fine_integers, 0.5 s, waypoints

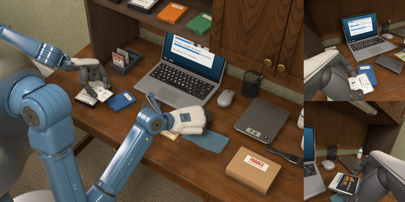R 589 -484 850, 53 3 -85, 57 -75 33, 43, tips 22 21 177, 21 105 178, 9 64 89, -15 61 79, -31 59 72. L 513 -34 849, -4 -45 -89, -100 6 1, 28, tips 22 -32 176, 23 -99 178, 9 -64 90, -14 -61 80, -32 -59 72. Camera -465 -1047 2204, 56 42 -72, 58 -82 -3
58878,-48385,85035,26809,10123,7840,4278,2230,2076,17659,2071,10525,17790,910,6443,8894,-1470,6076,7934,-3131,5940,7243,51282,-3449,84885,18917,-20077,4442,2761,2184,-3244,17646,2294,-9855,17780,940,-6413,8953,-1421,-6079,7988,-3161,-5929,7226

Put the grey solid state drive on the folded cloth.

57390,-55497,82791,30062,3188,7595,2747,2330,4976,17159,2485,7841,17206,912,6445,8886,-1505,6125,7891,-3065,5932,7250,50327,-8957,84945,20073,-19153,4666,1225,2344,-5596,17088,2507,-7622,17141,942,-6366,8986,-1436,-6102,7973,-3114,-5929,7212
